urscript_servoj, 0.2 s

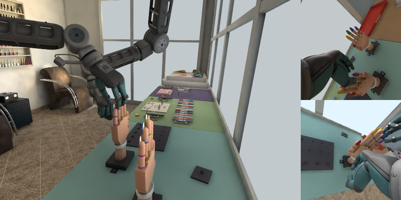R joints 25 22 -90 92 58 -81 -108, 146 -38 131, 8 0 -100, -100 -4 -8, 6, tips 18 32 106, 18 62 108, 7 43 75, -10 40 66. L joints 33 35 -116 129 35 -52 -66, -7 5 250, 16 -31 -94, 95 30 7, 24, tips 15 -28 124, 24 -67 125, 6 -66 125, -10 -40 62. Torso joints 676. Camera -503 283 425, 72 -63 -28, -66 -75 2
servoj([0.4320, 0.3785, -1.5653, 1.6105, 1.0156, -1.4185, -1.8898]) # right
rq_move(239) # right
set_thumb([0.018, 0.032, 0.106]) # right
set_index([0.018, 0.062, 0.108]) # right
set_middle([0.007, 0.043, 0.075]) # right
set_ring([-0.010, 0.040, 0.066]) # right
servoj([0.5694, 0.6058, -2.0302, 2.2517, 0.6144, -0.9014, -1.1556]) # left
rq_move(191) # left
set_thumb([0.015, -0.028, 0.124]) # left
set_index([0.024, -0.067, 0.125]) # left
set_middle([0.006, -0.066, 0.125]) # left
set_ring([-0.010, -0.040, 0.062]) # left
set_torso([0.676])

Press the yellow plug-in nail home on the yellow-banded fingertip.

servoj([0.4320, 0.3798, -1.5653, 1.6116, 1.0157, -1.4187, -1.8898]) # right
set_thumb([0.018, 0.031, 0.106]) # right
set_index([0.018, 0.061, 0.108]) # right
servoj([0.5414, 0.5821, -1.9486, 2.3129, 0.6197, -1.0105, -0.9900]) # left
rq_move(190) # left
set_thumb([0.015, -0.027, 0.124]) # left
set_ring([-0.010, -0.040, 0.065]) # left
